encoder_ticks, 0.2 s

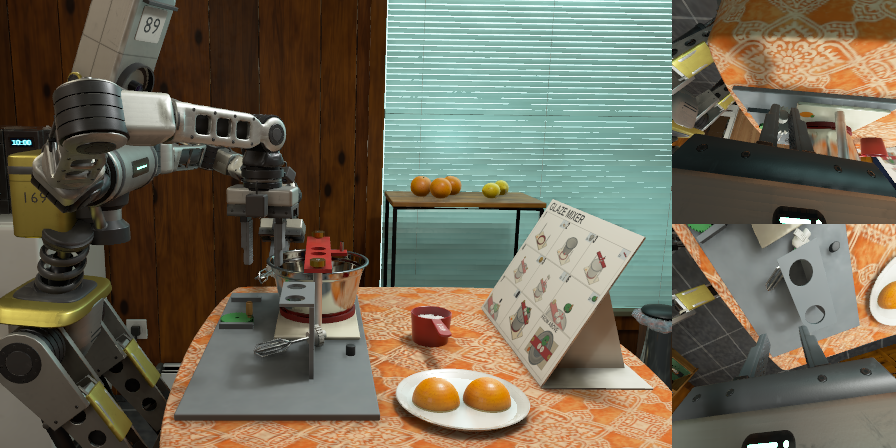R joints 134 58 -126 116 -69 83 151, 383 -261 973, 0 0 -100, 98 -21 0, 42. L joints 89 72 -108 105 -57 61 -84, 374 238 832, -11 -59 -80, 98 -21 2, 14. Torso joints 346. Base. Camera 473 -1291 1227, 3 98 -19, 100 -3 1
3570,2708,609,3364,1259,2993,3768,42,3059,2865,819,3245,1405,2745,1087,14,346,0,0,2048

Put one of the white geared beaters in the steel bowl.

3570,2708,609,3364,1259,2993,3768,42,3144,2892,863,3351,1294,2770,1163,0,346,0,0,2048
